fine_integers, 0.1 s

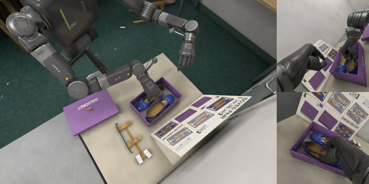R 547 27 55, 7 20 -98, 96 -28 1, 2, tips 15 35 125, 16 60 126, 6 44 68, -10 41 60, -22 41 55. L 600 156 203, 22 -57 -79, -28 74 -61, 0, tips 15 -37 125, 16 -56 126, 6 -43 74, -10 -40 66, -21 -39 59. Base. Camera 688 -354 902, -24 35 -91, 81 59 1
54749,2736,5457,-24043,-18115,-2645,199,1500,3505,12485,1610,5999,12596,645,4409,6798,-1021,4127,6028,-2150,4083,5473,60034,15624,20346,-5192,28203,-9638,0,1547,-3683,12467,1600,-5612,12563,648,-4341,7399,-991,-4008,6638,-2125,-3909,5939,0,0,0

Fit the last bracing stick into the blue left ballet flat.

54755,2800,7518,-24043,-18115,-2641,343,1511,3443,12487,1598,6021,12606,645,4460,7041,-1022,4179,6333,-2129,4081,5583,60029,15610,20355,-5192,28202,-9642,0,1525,-3623,12495,1593,-5621,12566,645,-4412,7404,-997,-4052,6620,-2059,-3912,5937,-1,-16,-2
